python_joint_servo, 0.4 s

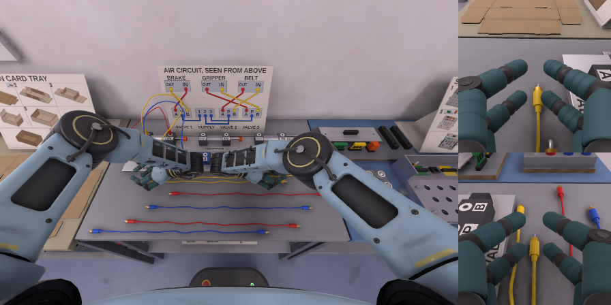R joints 75 -11 -137 53 78 -112 -111, 453 -179 55, 2 -94 -34, -100 -2 0, 15, tips 19 -16 131, 19 16 131, -19 16 131, -19 -16 131. L joints 84 11 -142 76 -106 104 74, 449 325 54, -1 94 -34, 100 1 0, 14, tips 19 16 130, 19 -15 130, -19 -16 130, -19 15 130. Torso joints 733. Base. Head 0 53. Camera 129 1 625, 60 0 -80, 0 -100 0
right.servo_j([1.314, -0.192, -2.383, 0.926, 1.366, -1.953, -1.940])
right.gripper.move(0.015)
right.move_thumb(0.019, -0.016, 0.131)
right.move_index(0.019, 0.016, 0.131)
right.move_middle(-0.019, 0.016, 0.131)
right.move_ring(-0.019, -0.016, 0.131)
left.servo_j([1.464, 0.193, -2.477, 1.321, -1.858, 1.807, 1.289])
left.gripper.move(0.014)
left.move_thumb(0.019, 0.016, 0.130)
left.move_index(0.019, -0.015, 0.130)
left.move_middle(-0.019, -0.016, 0.130)
left.move_ring(-0.019, 0.015, 0.130)
torso.move(0.733)
base.move(0.000, 0.000, 0.000)
head.move(0.001, 0.925)

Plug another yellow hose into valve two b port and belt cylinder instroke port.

right.servo_j([1.191, -0.197, -2.330, 0.786, 1.256, -1.953, -1.978])
right.gripper.move(0.009)
right.move_thumb(0.019, -0.014, 0.130)
right.move_index(0.019, 0.013, 0.130)
right.move_middle(-0.019, 0.013, 0.129)
right.move_ring(-0.019, -0.013, 0.129)
left.servo_j([1.365, 0.166, -2.452, 1.227, -1.914, 1.808, 1.280])
left.gripper.move(0.007)
left.move_thumb(0.019, 0.014, 0.130)
left.move_index(0.019, -0.011, 0.130)
left.move_middle(-0.019, -0.012, 0.130)
left.move_ring(-0.019, 0.011, 0.130)
head.move(0.003, 0.923)
